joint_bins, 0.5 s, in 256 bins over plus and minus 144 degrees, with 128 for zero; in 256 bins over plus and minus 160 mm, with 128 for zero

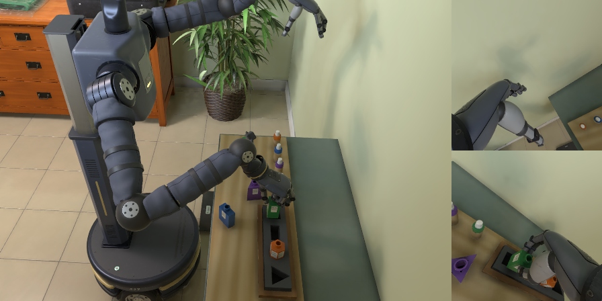R joints 25 56 -19 111 44 -78 32, 537 -353 125, -1 -1 -100, 100 -6 -1, 29, tips 15 25 124, 24 68 126, 7 69 125, -10 42 56, -22 42 51. L joints 98 15 -54 75 55 -106 46, 626 76 450, 0 0 -100, -100 0 0, 96, tips 15 12 123, 21 -106 124, 4 -106 125, -13 -107 122, -28 -104 102. Torso joints 693. Base. Camera 399 -1105 985, -1 75 -66, 100 3 2

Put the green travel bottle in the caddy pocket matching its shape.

129 126 127 127 127 128 127 38 128 126 128 128 128 128 128 128 128 128 128 128 128 128 128 128 128 128 128 128 128 128 255 128 128 128 128 128 128 128 128 128 128 128 128 128 128 128 128 128 128 128
